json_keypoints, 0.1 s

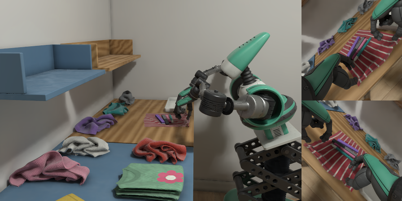R 489 -161 55, -1 5 -100, 97 25 0, 30, tips 15 24 124, 24 69 125, 7 69 125, -10 41 66, -21 39 60. L 488 14 52, -2 -5 -100, -97 25 0, 30, tips 15 -24 124, 24 -69 125, 6 -69 125, -10 -40 66, -22 -39 59. Base. Camera 437 1544 511, 15 -96 -23, -99 -15 0
{"right": {"points": [490.4, -167.7, 175.1, 464.6, -167.6, 55.3, 512.9, -154.9, 55.3], "thumb": [15.3, 24.1, 124.1], "index": [23.7, 69.0, 125.4], "middle": [6.6, 69.2, 124.9], "ring": [-9.6, 40.5, 66.4], "little": [-21.3, 39.3, 59.7]}, "left": {"points": [489.8, 20.3, 171.6, 463.5, 20.4, 51.9, 511.8, 7.9, 51.6], "thumb": [15.1, -24.4, 124.2], "index": [23.6, -69.3, 125.2], "middle": [6.5, -69.2, 125.3], "ring": [-9.9, -40.1, 66.0], "little": [-21.5, -39.1, 59.2]}, "base": [0.0, 0.0, 0.000]}

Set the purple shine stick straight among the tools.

{"right": {"points": [507.3, -176.8, 189.9, 478.8, -178.2, 70.8, 527.0, -165.7, 69.5], "thumb": [15.3, 24.3, 124.2], "middle": [6.6, 69.1, 124.9], "ring": [-9.7, 40.6, 66.0], "little": [-21.2, 39.3, 59.8]}, "left": {"points": [504.4, 17.1, 184.0, 474.8, 18.5, 65.0, 523.8, 7.0, 63.3], "thumb": [15.3, -23.5, 124.9], "index": [23.8, -69.4, 125.1], "middle": [6.5, -69.1, 125.3], "ring": [-10.0, -40.7, 65.6], "little": [-20.7, -39.6, 58.6]}}
